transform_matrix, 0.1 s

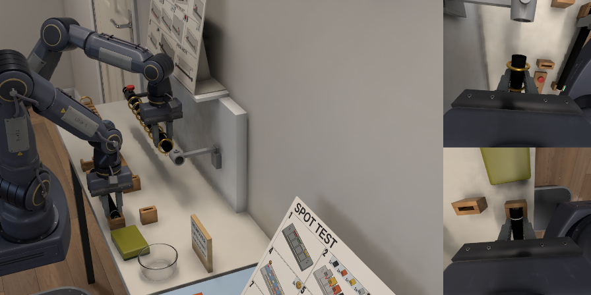R 276 -228 29, 0 0 -100, -100 -1 0, 23. L 462 -105 143, 0 0 -100, -100 -1 0, 27. Base. Camera 32 -1609 954, 33 82 -47, 92 -38 -2
right matrix: 0.013 -1.000 0.000 0.276 -1.000 -0.013 0.000 -0.228 0.000 0.000 -1.000 0.029; gripper: 0.023
left matrix: 0.012 -1.000 -0.001 0.462 -1.000 -0.012 -0.003 -0.105 0.003 0.001 -1.000 0.143; gripper: 0.027
base: 0.000 0.000 0.000

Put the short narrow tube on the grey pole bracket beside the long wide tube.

right matrix: 0.014 -1.000 0.003 0.277 -1.000 -0.014 0.000 -0.228 0.000 -0.003 -1.000 0.028; gripper: 0.000
left matrix: 0.013 -1.000 -0.001 0.462 -1.000 -0.013 -0.003 -0.105 0.003 0.001 -1.000 0.143; gripper: 0.018
